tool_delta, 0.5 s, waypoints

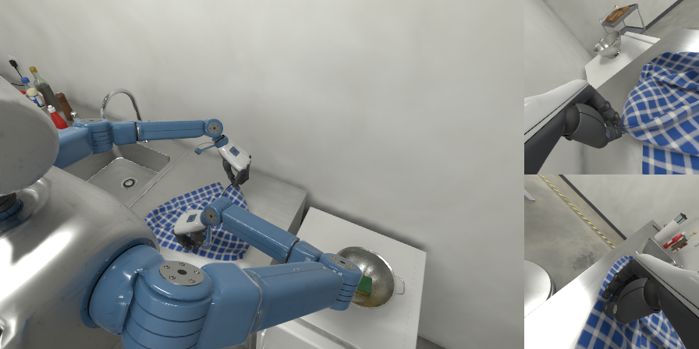R -246 1051 613, -1 100 1, -97 -1 24, 0, tips 21 52 177, 33 76 178, 9 71 179, -14 58 94, -30 56 85. L -85 1000 914, 1 100 -1, -88 1 47, 0, tips 22 -51 178, 36 -69 178, 12 -71 179, -14 -61 79, -31 -59 72. Camera 1149, 2 72 69, 100 -3 0

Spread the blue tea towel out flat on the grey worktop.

R504499444500501510499t503535488i497482494m498484492r500500496l501500496 L496501471500500498500t503461484i493515493m495516491r500500500l501500500
